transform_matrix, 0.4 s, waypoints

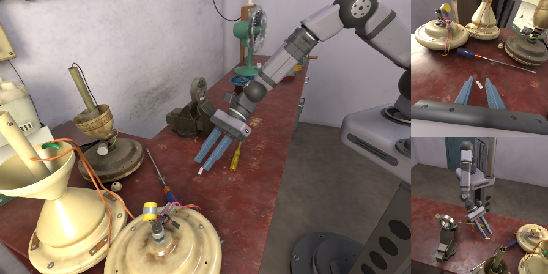R 222 597 35, -20 74 -64, 97 26 1, 35. Camera -283 751 468, 80 -26 -54, -35 -94 -6
matrix: -0.171 0.965 -0.197 0.222 0.618 0.261 0.741 0.597 0.767 0.005 -0.642 0.035; gripper: 0.035

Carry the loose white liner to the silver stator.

matrix: -0.173 0.965 -0.197 0.225 0.613 0.262 0.746 0.595 0.771 0.008 -0.637 0.017
